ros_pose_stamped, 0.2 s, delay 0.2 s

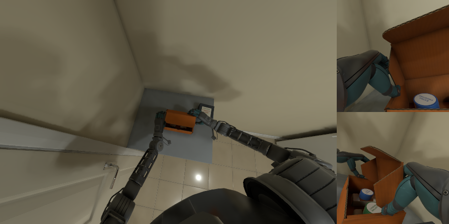R 387 -296 131, 53 46 -72, 71 24 67, 81, tips 16 0 125, 21 97 125, 4 96 125, -13 96 122. L 485 -117 113, 56 -58 -59, -68 8 -73, 44, tips 17 -22 122, 21 -82 125, 4 -82 126, -13 -83 122. Base. Head -24 68. Camera 213 -24 911, 34 -16 -93, -41 -91 0
right_pose: {position: {x: 0.3870, y: -0.2965, z: 0.1306}, orientation: {x: 0.502, y: 0.779, z: 0.361, w: 0.105}}
right_gripper: {position: 0.0813}
right_thumb: {thumb_x: 0.0155, thumb_y: 0.0004, thumb_z: 0.1247}
right_index: {index_x: 0.0209, index_y: 0.0972, index_z: 0.1253}
right_middle: {middle_x: 0.0036, middle_y: 0.0963, middle_z: 0.1249}
right_ring: {ring_x: -0.0127, ring_y: 0.0964, ring_z: 0.1220}
left_pose: {position: {x: 0.4846, y: -0.1174, z: 0.1134}, orientation: {x: -0.509, y: 0.731, z: -0.449, w: 0.073}}
left_gripper: {position: 0.0445}
left_thumb: {thumb_x: 0.0167, thumb_y: -0.0225, thumb_z: 0.1221}
left_index: {index_x: 0.0211, index_y: -0.0821, index_z: 0.1252}
left_middle: {middle_x: 0.0041, middle_y: -0.0818, middle_z: 0.1257}
left_ring: {ring_x: -0.0125, ring_y: -0.0830, ring_z: 0.1218}
base: {forward: 0.0000, left: 0.0000, turn_left: 0.000}
head: {pan: -0.425, tilt: 1.186}

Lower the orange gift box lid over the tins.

right_pose: {position: {x: 0.3808, y: -0.2932, z: 0.1191}, orientation: {x: 0.501, y: 0.779, z: 0.361, w: 0.108}}
right_gripper: {position: 0.0832}
right_thumb: {thumb_x: 0.0152, thumb_y: -0.0072, thumb_z: 0.1234}
right_index: {index_x: 0.0217, index_y: 0.0868, index_z: 0.1263}
right_ring: {ring_x: -0.0127, ring_y: 0.0961, ring_z: 0.1216}
left_pose: {position: {x: 0.4742, y: -0.0895, z: 0.1231}, orientation: {x: -0.508, y: 0.730, z: -0.450, w: 0.080}}
left_gripper: {position: 0.0646}
left_thumb: {thumb_x: 0.0057, thumb_y: -0.0025, thumb_z: 0.1201}
left_index: {index_x: 0.0207, index_y: -0.0818, index_z: 0.1251}
left_middle: {middle_x: 0.0041, middle_y: -0.0820, middle_z: 0.1257}
left_ring: {ring_x: -0.0125, ring_y: -0.0832, ring_z: 0.1218}
base: {forward: -0.0003, left: 0.0001, turn_left: 0.000}
